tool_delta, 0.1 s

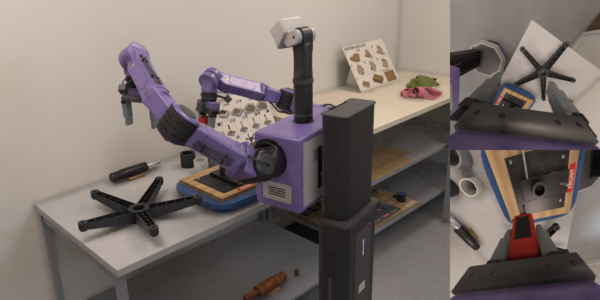R -115 634 1985, -16 98 -12, 63 0 -78, 46. L -295 466 1581, 0 100 0, -87 0 49, 94. Base. Camera 1600, -2 34 94, 100 6 0

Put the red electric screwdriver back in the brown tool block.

R566514475502502516490 L499500500500500500500
